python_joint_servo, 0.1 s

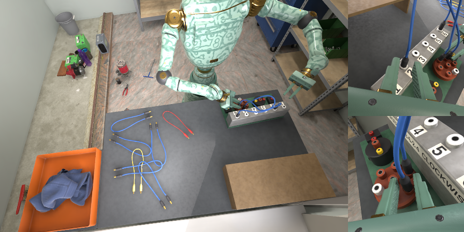R joints 62 30 -82 94 -119 31 -17, 506 35 80, 31 78 -55, 93 -38 -1, 24. L joints 73 62 -77 85 -60 49 -78, 576 258 195, 43 -76 -49, -88 -48 -1, 22. Torso joints 391. Base. Camera 955 -416 1028, -45 5 -89, 24 97 -7
right.servo_j([1.082, 0.517, -1.427, 1.638, -2.072, 0.549, -0.301])
right.gripper.move(0.024)
left.servo_j([1.282, 1.074, -1.343, 1.492, -1.045, 0.854, -1.365])
left.gripper.move(0.022)
torso.move(0.391)
base.move(0.000, 0.000, 0.000)

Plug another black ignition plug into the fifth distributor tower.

right.servo_j([1.082, 0.517, -1.427, 1.637, -2.071, 0.548, -0.301])
right.gripper.move(0.029)
